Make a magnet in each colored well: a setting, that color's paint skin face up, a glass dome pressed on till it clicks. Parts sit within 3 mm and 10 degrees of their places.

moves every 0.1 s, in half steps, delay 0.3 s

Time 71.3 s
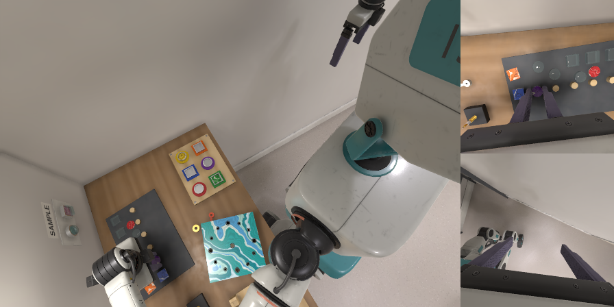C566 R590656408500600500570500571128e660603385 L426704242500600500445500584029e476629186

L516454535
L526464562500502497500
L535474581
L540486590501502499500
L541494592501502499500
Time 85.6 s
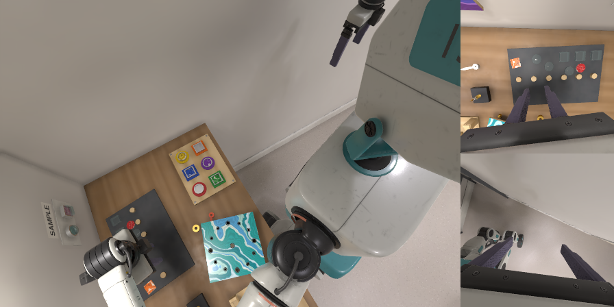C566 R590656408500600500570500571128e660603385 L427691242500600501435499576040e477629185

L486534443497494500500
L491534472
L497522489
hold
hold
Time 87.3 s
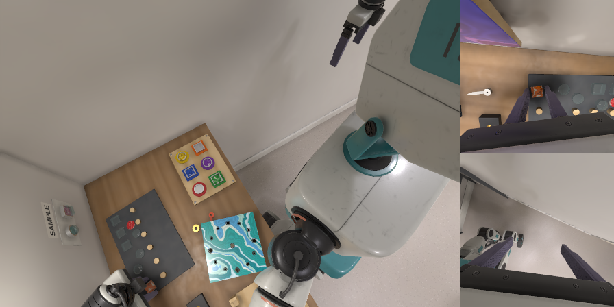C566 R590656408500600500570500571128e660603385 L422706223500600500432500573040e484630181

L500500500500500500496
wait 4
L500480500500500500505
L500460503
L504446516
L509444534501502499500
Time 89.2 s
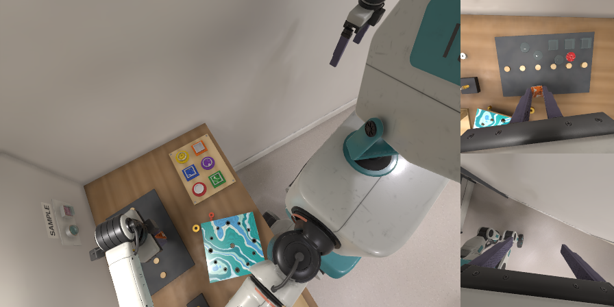C566 R590656408500600500570500571128e660603385 L433690265501600501438500578029e465628197

L527500606503506500500e455492579
L527500606503506500500e459490583
L528500605503506500500e463492593
L528500605503506500500e470494592
L527500606503506500500
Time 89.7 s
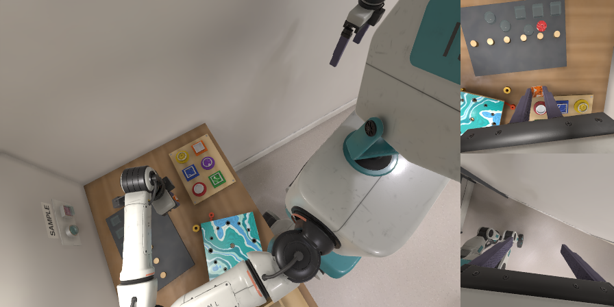C566 R590656408500600500570500571128e660603385 L441690294501600502442498582029e451627219

L527500606503506500500
L527502606503506500500
L527506603503506500500
L526514596503504500500
L521522586503504500500
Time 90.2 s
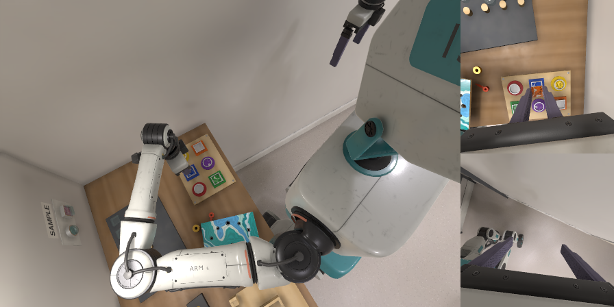C566 R590656408500600500570500571128e660603385 L449691324501600503447498585029e446626246

L516530561503504500500
L509532531
L503520511501502501500
hold
L500500500
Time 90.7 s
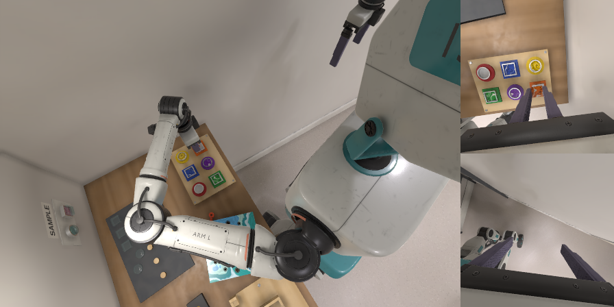C566 R590656408500600500570500571128e660604385 L455697343502600504450497587029e447629265

hold
L500502500
L504512504
L508524508
L507524507
L501516501
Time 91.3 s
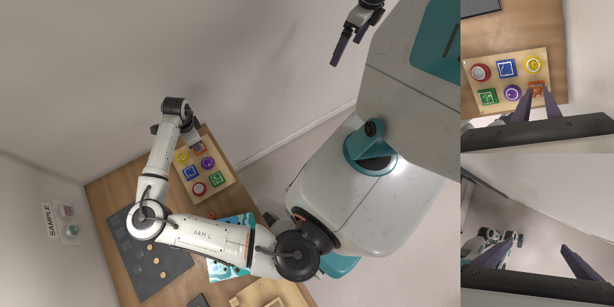C566 R590656408500600500570500571128e660604385 L455698343501600505451497587029e448630266

L499508496
L499502493
L500502497496500501500
L500502500492500503500
L501502501492500503500
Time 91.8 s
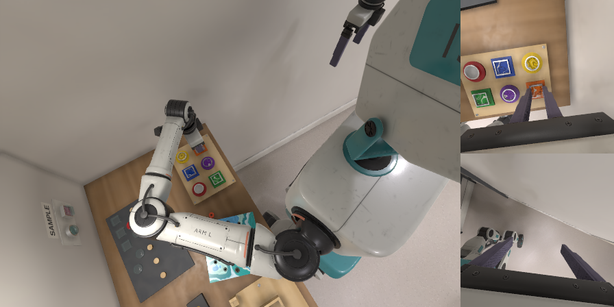C566 R590656408500600500570500571128e660604385 L456703344501600505451496587029e448631266

L500502500
hold
hold
hold
L500502500500500500510
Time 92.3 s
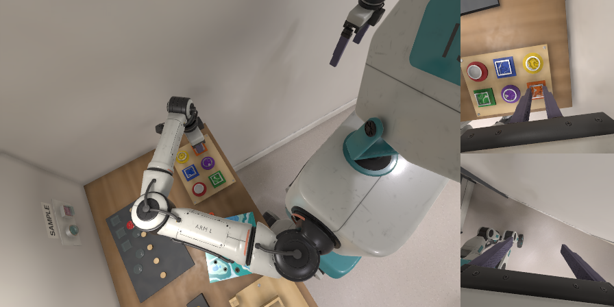C566 R590656408500600500570500571128e660604385 L456703344500600500451500587029e448631269

hold
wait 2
L500498500
L500484500
L499466499e497480494
L487454484e496472482
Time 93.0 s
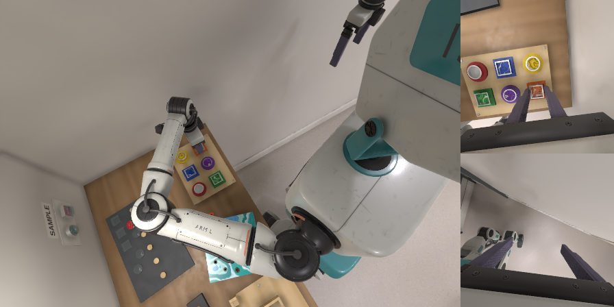C566 R590656408500600500570500571128e660604385 L456703344500600500451500587039e448631269

L472450466500498500500
L453462442
L439476425500498500500
L432488415
L431494414500498500500
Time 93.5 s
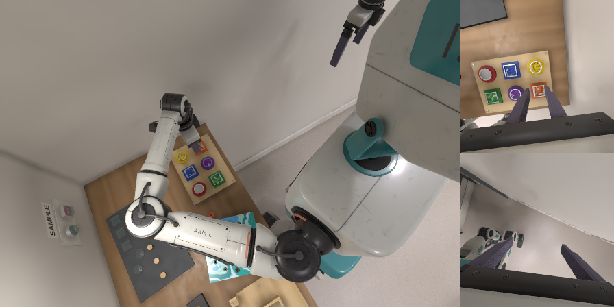C566 R590656408500600500570500571128e660604385 L451693339500600500450500587039e447625261

L431498414
L431500414499498499500
L431502414
L431502414499498501500
L431500414499498501500e511498446
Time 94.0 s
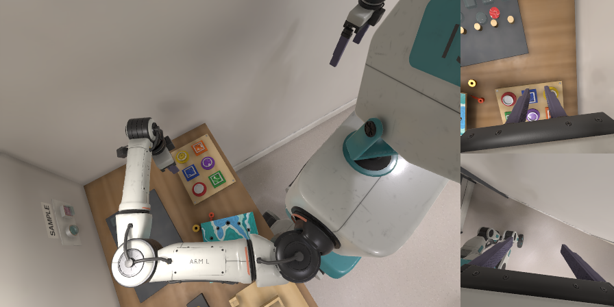C566 R590656408500600500570500571128e660604385 L433690316500600501449499586039e446626239

L431500414e514492449
L431500414500498500500e513498456
L431500414500496500500
L431502414
L433508417499498501500
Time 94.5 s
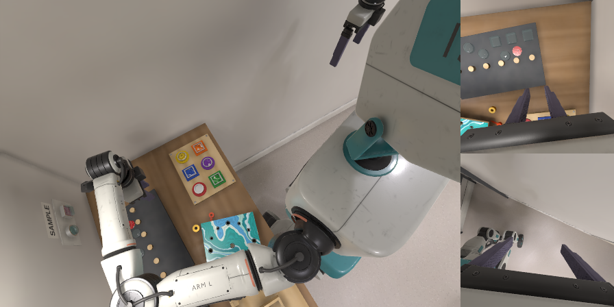C566 R590656408500600500570500571128e660604385 L413691292500600500447500585039e449626224

L436516422
L443524432499498501500
L460532452
L480534475
L492520492
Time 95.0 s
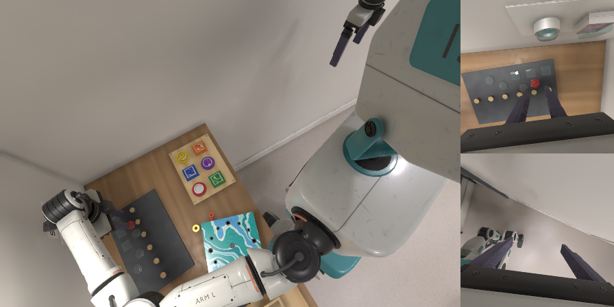C566 R590656408500600500570500571128e660604385 L395693269501600501446500584039e451628219

L497506497
hold
hold
L500526500
L500546500
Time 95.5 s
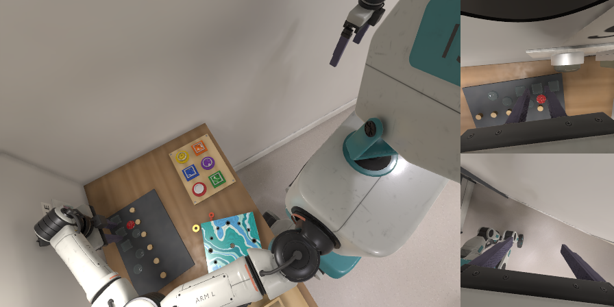C566 R590656408500600500570500571128e660604385 L391698264500600500445500584039e451629219

L501536501
L501514501
L500502500
hold
hold
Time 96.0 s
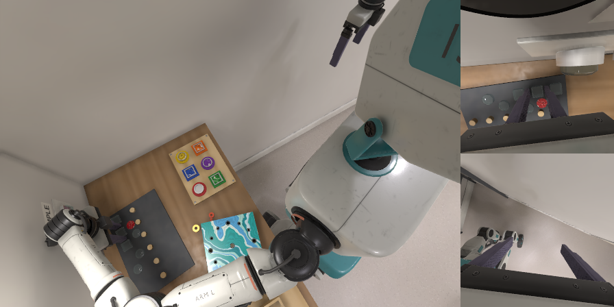C566 R590656408500600500570500571128e660604385 L391705264500600500445500584039e451631219

L500500500500498500481
hold
L500500500500500500500
hold
hold
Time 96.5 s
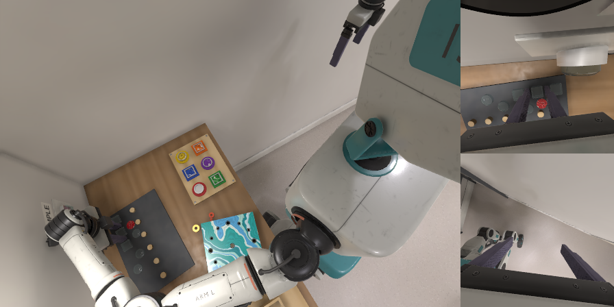C566 R590656408500600500570500571128e660604385 L391705264500600500444500583036e451631219

hold
L500480500
L503460503
L513448513
L527444527501502499500
L551454548e506480494
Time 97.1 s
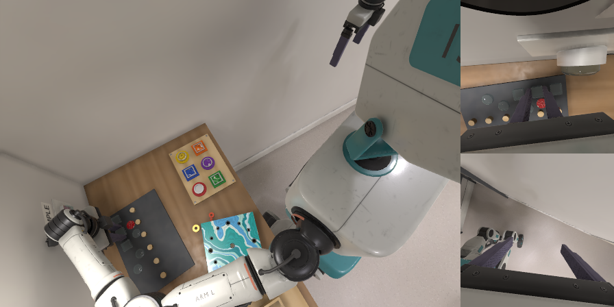C566 R590656408500600500570500571128e660604385 L391702264500600500445500583029e451630219

L569470566501502499500
L576484573503504500500
L579494576504504499500
L581498575
L581500575503502497500
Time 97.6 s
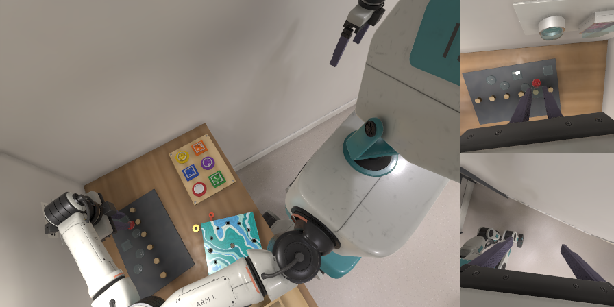C566 R591656408500600500570500571128e660603385 L403691276500600501446499584029e452626218

L581500578503504497500
L579500576504504499500
L579502576504502499500
L578504575503502497500e487494547
L574512571503502497500e487494552
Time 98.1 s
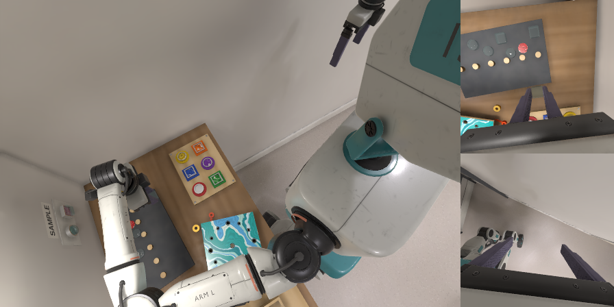C566 R590656408500600500570500571128e660603385 L426690297500600503449497586029e449627224

L565518562504502499500
L547526544
L525528525
L511520511501502499500
hold
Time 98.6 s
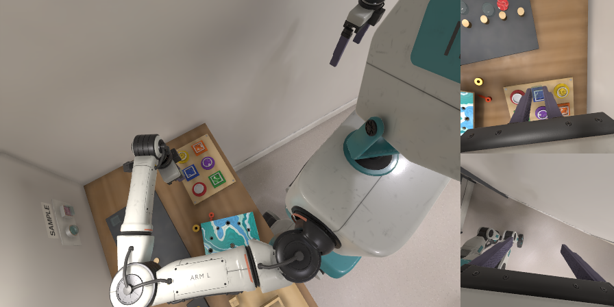C566 R590656408500600500570500571128e660603385 L445694315501600506450495587029e446627237

hold
hold
hold
L504512504
L508524508
L507524507
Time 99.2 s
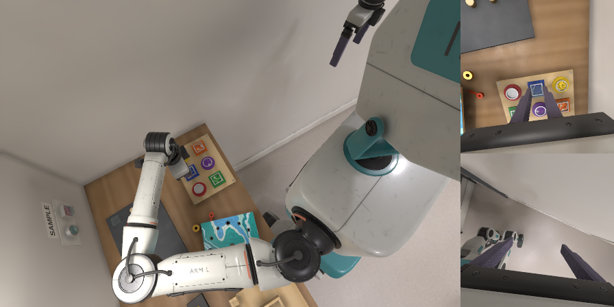C566 R590656408500600500570500571128e660603385 L448697318502600507451495587029e446628238

L501516501
L499508496
L497504492
L500502494496500501500
L500504500492500503500
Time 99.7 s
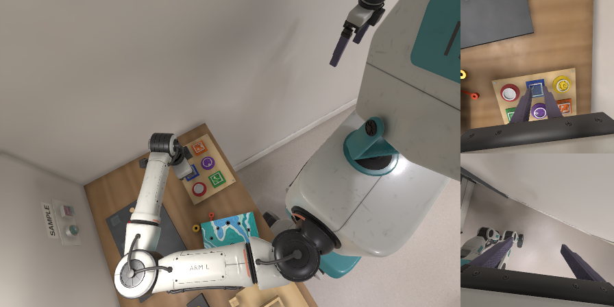C566 R590656408500600500570500571128e660603385 L449702319502600507451495587029e446630239

L500512503489500503500
L500518503492500503500
L501524501
L500532500
hold
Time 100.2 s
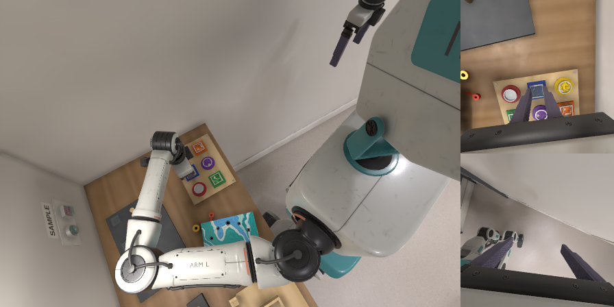C566 R591656408500600500570500571128e660603385 L449702318500600501451500587029e446630243

hold
hold
hold
L500514500
L500498500
L500496500
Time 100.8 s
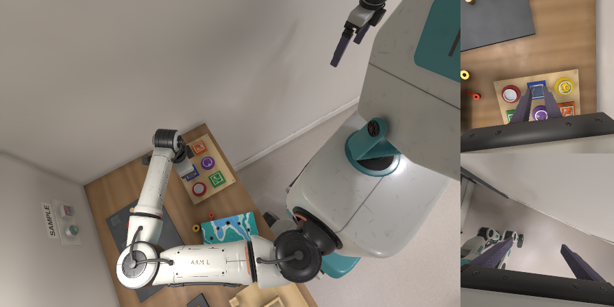C566 R591656408500600500570500571128e660604385 L449703318499600500451500587029e446630244

L500496500
L500496500
hold
hold
hold
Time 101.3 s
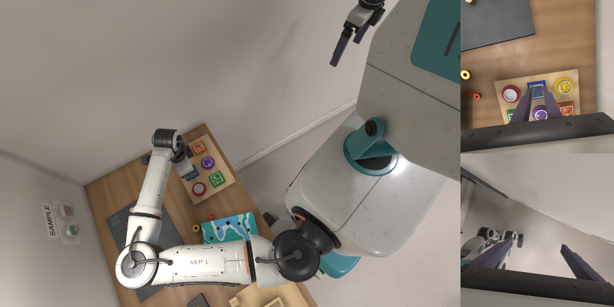C566 R591656408500600500570500571128e660603385 L449702318500600500451500587029e446630243

L500502500
L500506500500500500511
hold
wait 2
L500498500
L500484500
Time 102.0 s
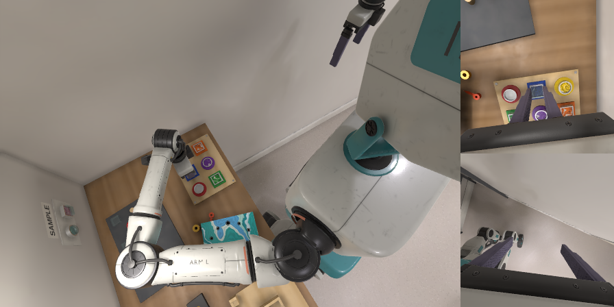C566 R590656408500600500570500571128e660603385 L449703318500600500451500587040e446630243

L499466499
L483454489
L463452475500498500500
L439464459
L421478446500498500500
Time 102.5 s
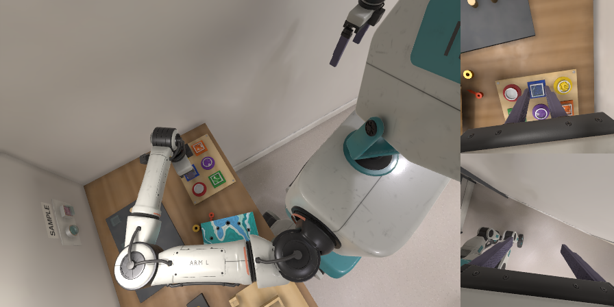C566 R590656408500600500570500571128e660603385 L448698318500600500451500587040e446628242

L411490439500496500500e508494455
L409496438e507496465
L411498439499498501500e507500470
L411500439499498501500e507498476
L409500438499496501500
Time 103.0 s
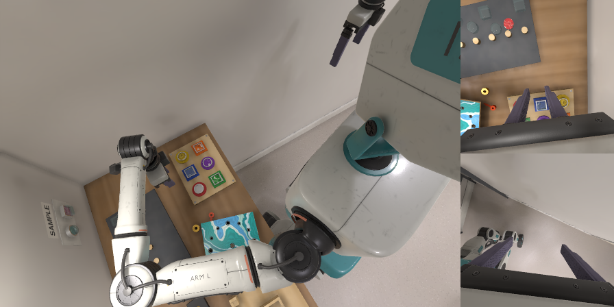C566 R590656408500600500570500571128e660604385 L428691305500600501449500586040e447626231

L409502438
L411504439500498500500
L412508441500498500500
L416516445499498501500
L426526452500498503500
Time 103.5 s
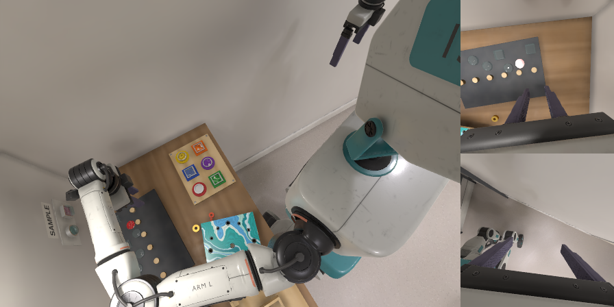C566 R590656408500600500570500571128e660604385 L404691288501600500447500585040e448626228

L450532468500498503500
L475534483
L489522494
hold
L499500501499498501500
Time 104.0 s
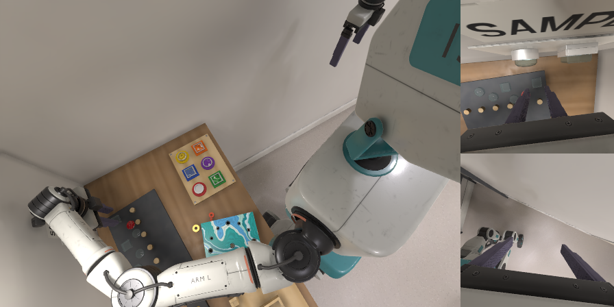C566 R590656408500600500570500571128e660604385 L386697276501600501445500584040e447629233

hold
hold
L500526500
L500546500
L500538500
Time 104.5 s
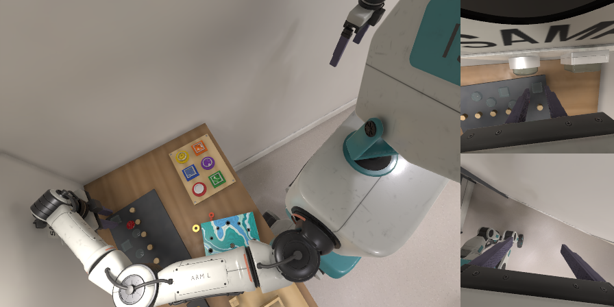C566 R590656408500600500570500571128e660604385 L385698275500600500444500583040e447629233

hold
hold
L500500500500502500480
hold
L500500500500500500500
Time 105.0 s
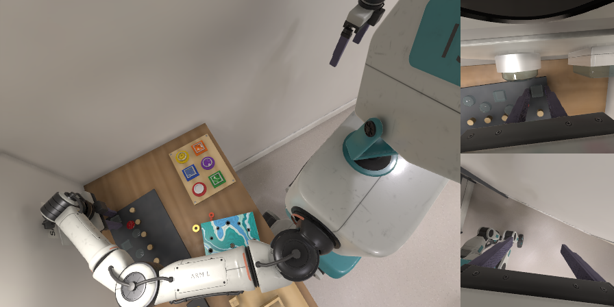C566 R590656408500600500570500571128e660604385 L385705275500600500444500583040e447631234

hold
hold
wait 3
L500480500
L503460500
L517448506
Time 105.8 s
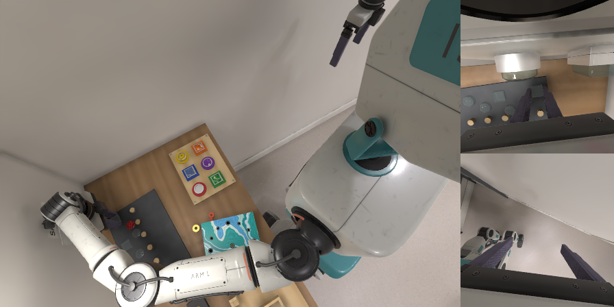C566 R590656408500600500570500571128e660604385 L385705275500600500445500583029e447631234

L534448514
L558456524501502499500
L582468534503502497500
L593482539503502497500e514490460
L596492539503502497500
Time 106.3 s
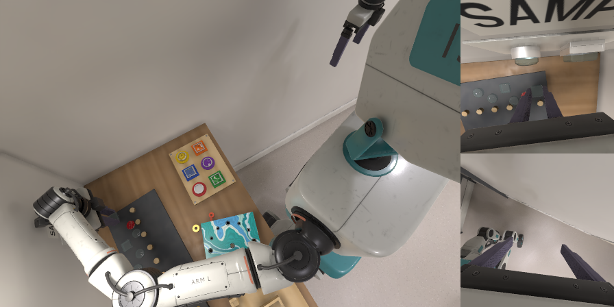C566 R590656408500600500570500571128e660604385 L390694277499600500445500583029e448627228

L598498538503502497500
L599502539503502497500
L598502541503502497500
L598500541503502497500
L598500541
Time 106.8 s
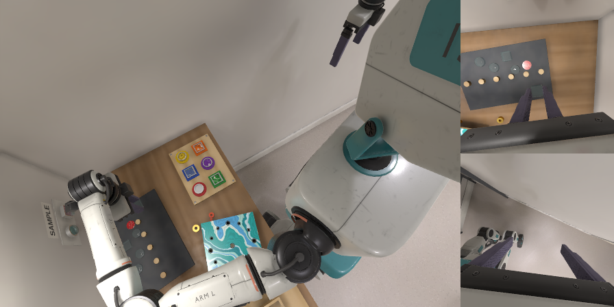C566 R590656408500600500570500571128e660603385 L415690287500600502447498585029e451626219

L598502541503502497500
L598502541503504497500e493494521
L598500541e490492527
L596502539501502499500e489492534
L595506538503502497500e489496542
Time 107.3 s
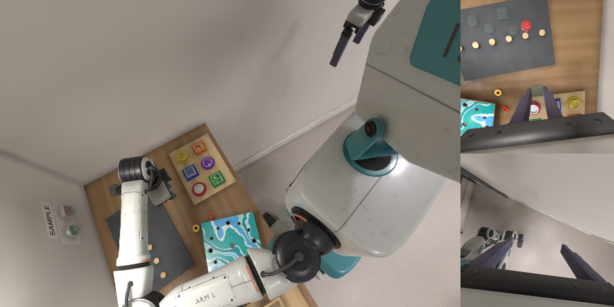C566 R590656408500600500570500571128e660603385 L442691298500600504448496585029e450626221

L589512535503502497500e487502541
L581518532
L555526524501502499500
L531528514
L513518504
